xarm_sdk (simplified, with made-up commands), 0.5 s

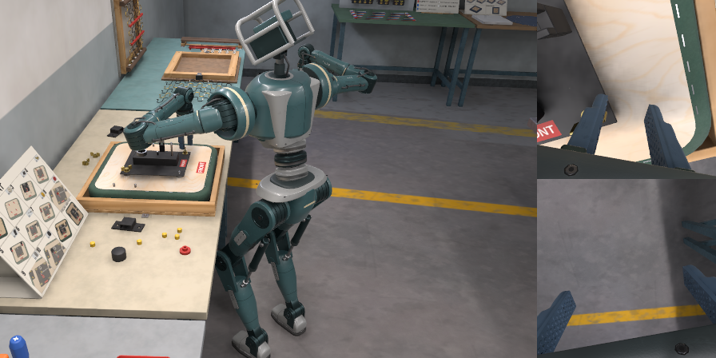R 294 -455 186, 0 0 -100, 71 70 0, 110. L 360 174 110, -1 1 -100, 22 -98 -1, 39. Base. Camera -1156 1284 1030, 60 -63 -50, -71 -70 4
right.set_servo_cartesian([293.6, -455.1, 186.0, -179.9, -0.1, 134.7])
right.set_gripper_position(850)
left.set_servo_cartesian([360.0, 174.0, 109.9, -179.5, 0.5, 12.5])
left.set_gripper_position(302)
base.move(0.0, 0.0, 0.0)

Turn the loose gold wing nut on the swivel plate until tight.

right.set_servo_cartesian([293.2, -455.2, 186.0, -179.9, -0.1, 134.7])
left.set_servo_cartesian([321.5, 162.7, 109.3, -179.3, 0.1, 20.0])
left.set_gripper_position(300)
base.move(-0.1, -0.1, 0.0)
